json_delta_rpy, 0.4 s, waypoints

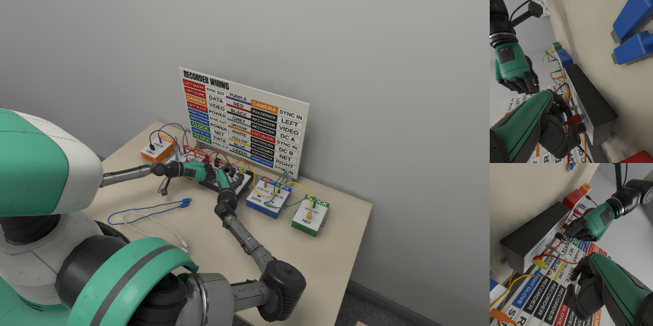R 597 -23 144, 99 -13 -8, 13 99 0, 0, tips 18 36 106, 19 58 107, 6 44 74, -10 40 66, -21 39 60. L 604 120 71, 90 0 -44, 1 100 0, 5, tips 18 -32 107, 18 -60 109, 6 -45 63, -10 -43 56, -22 -42 50. Base. Camera -26 -421 917, 61 36 -70, 50 -87 -1

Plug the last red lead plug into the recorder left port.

{"right": {"position": {"x": 0.1, "y": 0.1, "z": -0.1}, "rotation": {"roll": 0.1, "pitch": 0.0, "yaw": 0.0}, "thumb": {"thumb_x": 0.1, "thumb_y": 0.0, "thumb_z": 0.0}, "index": {"index_x": 0.2, "index_y": -0.5, "index_z": 0.6}, "middle": {"middle_x": -0.1, "middle_y": 0.0, "middle_z": 0.0}, "ring": {"ring_x": 0.0, "ring_y": 0.0, "ring_z": -0.8}, "little": {"little_x": 0.2, "little_y": 0.0, "little_z": 0.1}}, "left": {"position": {"x": -0.9, "y": -0.7, "z": -3.3}, "rotation": {"roll": 0.0, "pitch": 0.1, "yaw": 0.0}, "grip": 0.00, "thumb": {"thumb_x": 0.1, "thumb_y": -7.6, "thumb_z": -4.0}, "index": {"index_x": 2.0, "index_y": 9.4, "index_z": -5.0}, "middle": {"middle_x": 0.0, "middle_y": -0.3, "middle_z": 0.1}, "ring": {"ring_x": 0.1, "ring_y": 0.0, "ring_z": 0.4}, "little": {"little_x": 0.6, "little_y": 0.0, "little_z": 0.5}}}
